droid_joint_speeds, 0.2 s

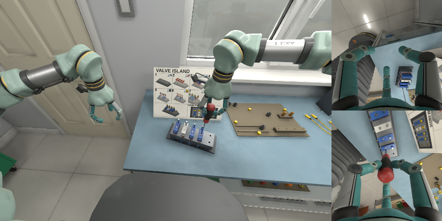R joints 112 32 -108 103 -103 96 -80, 487 -141 1016, 1 0 -100, 47 -88 0, 25, tips 0 -21 145, 17 9 145, -19 10 146. L joints 88 54 -80 111 -130 122 31, 457 278 980, 0 1 -100, 96 27 0, 62, tips 0 39 147, 34 -19 146, -34 -20 146. Torso joints 357. Base. Head 5 46. Camera 107 8 1393, 69 6 -72, 8 -100 0

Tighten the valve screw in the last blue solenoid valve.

[-0.08, 0.02, 0.12, 0.01, -0.13, 0.16, 1.99, 0.93, 0.000, 0.000, 0.000, 0.000, 0.000, 0.000, 0.005, -0.005, -0.005, 0.00, 0.00, 0.00, 0.00, 0.00, 0.00, 0.00, 0.56, 0.000, 0.000, 0.000, 0.000, 0.000, 0.000, 0.000, 0.000, 0.000, 0.000, 0.000, 0.000, 0.00, 0.00, 0.00]
